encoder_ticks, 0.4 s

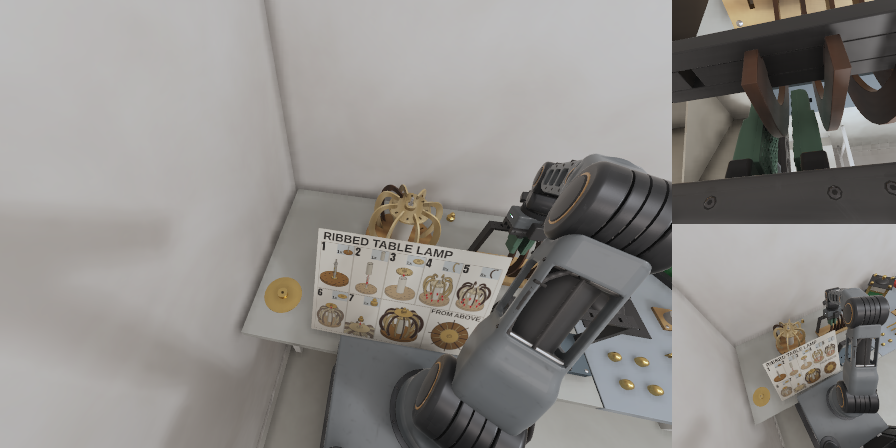R joints 27 33 92 -7 69 -22, 454 -222 176, -27 0 -96, -2 -100 0, 15. Torso joints 476. Base. Camera 14 179 737, 61 10 -79, 17 -99 0
2351,2426,3096,1966,2832,1797,15,476,0,0,2048

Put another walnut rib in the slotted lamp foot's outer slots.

2353,2424,3100,1969,2826,1795,0,476,0,0,2048
